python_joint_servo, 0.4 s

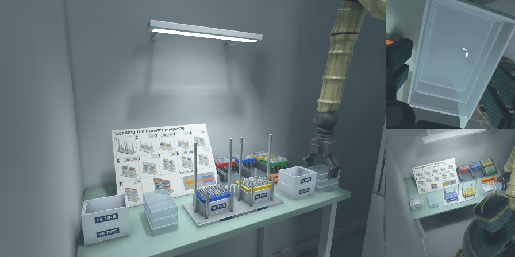R joints 146 39 -40 124 -24 -7 -94, 378 -626 67, -1 -1 -100, -91 42 0, 98. Torso joints 767. Base. Camera 216 389 423, 65 -74 -18, -75 -66 0
arm.servo_j([2.555, 0.673, -0.700, 2.171, -0.425, -0.119, -1.647])
arm.gripper.move(0.098)
torso.move(0.767)
base.move(0.000, 0.000, 0.000)

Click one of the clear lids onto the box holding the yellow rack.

arm.servo_j([2.557, 0.676, -0.704, 2.174, -0.428, -0.109, -1.648])
arm.gripper.move(0.068)
